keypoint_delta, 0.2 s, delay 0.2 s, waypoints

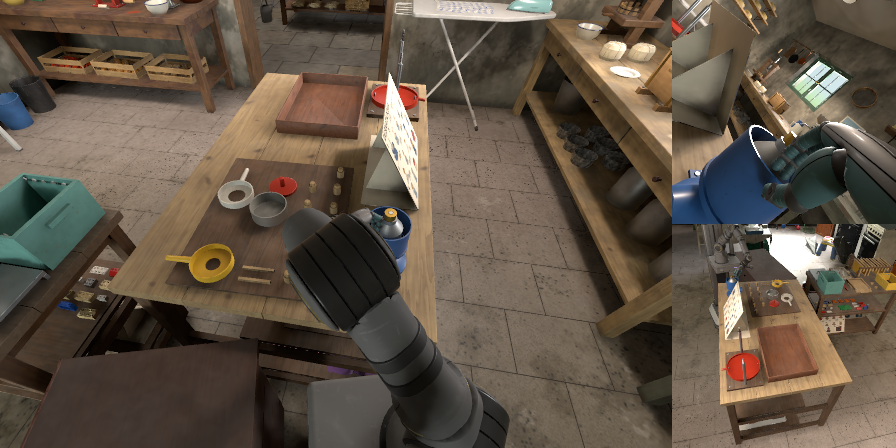R 82 577 484, 41 88 25, 74 -48 47, 15, tips 13 25 105, 18 54 105, 4 53 105. Base. Head -6 49. Camera 741, 0 75 66, 100 0 0

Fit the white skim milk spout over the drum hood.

R510430520497502498503498502t500500500i500500500m500500500 B500500500 E500499
